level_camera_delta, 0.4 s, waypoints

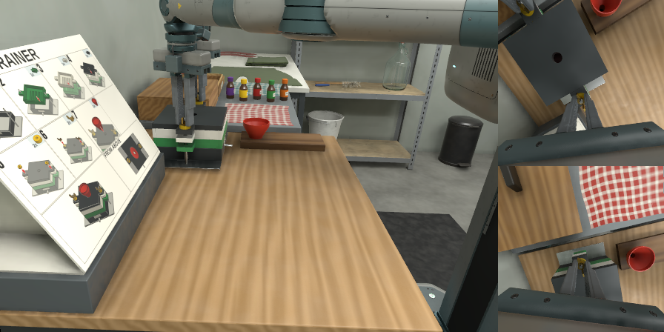R -146 277 1099, 0 100 0, 92 0 -39, 16. L -150 280 870, 0 100 0, 92 0 -38, 17. Base. Camera 406, 1 42 91, 100 -3 0

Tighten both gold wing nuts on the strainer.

R500499501500465500538 L499499499500465500537 B500500501
